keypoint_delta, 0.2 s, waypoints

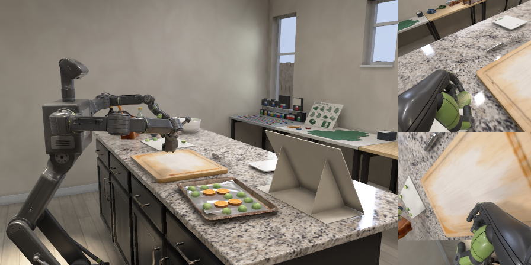R -182 372 1760, -62 10 78, 40 89 21, 30, tips 15 16 107, 16 78 108, 6 44 74, -10 41 66, -21 39 59. L -226 383 2208, 2 91 -41, -96 -10 -26, 18, tips 17 -23 106, 18 -67 108, 7 -44 67, -10 -41 60, -21 -40 54. Base. Camera 534, 0 18 98, 100 0 0

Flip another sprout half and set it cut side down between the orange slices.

R496535539532436507511430517t500500500i499500500m500500500r500500499l501499499 L515492451508485476498487476t500499499i501504499m500500500r500500500l500500500 B500500500
